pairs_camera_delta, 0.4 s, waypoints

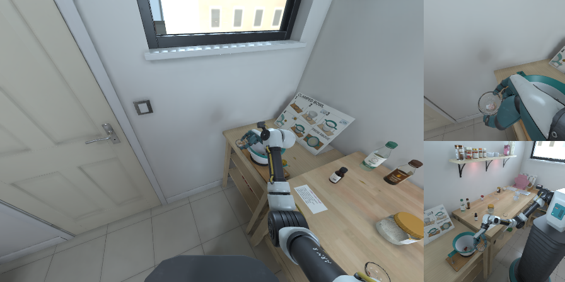R 164 11 754, -65 50 58, 16 -65 74, 34, tips 15 12 124, 15 78 125, 6 45 62, -10 42 56, -22 42 51. Base. Head 0 41. Camera 719, 0 -75 -66

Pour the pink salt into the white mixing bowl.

position x=+0 y=+0 z=+0 rotation rx=+0.1 ry=+0.0 rz=+0.1 grip=-15 thumb thumb_x=+1 thumb_y=+14 thumb_z=-2 index index_x=+1 index_y=-13 index_z=-2 middle middle_x=+0 middle_y=+0 middle_z=+0 ring ring_x=+0 ring_y=+0 ring_z=+0 little little_x=+1 little_y=-1 little_z=+0 | base forward=-1 left=+0 turn_left=-0.1
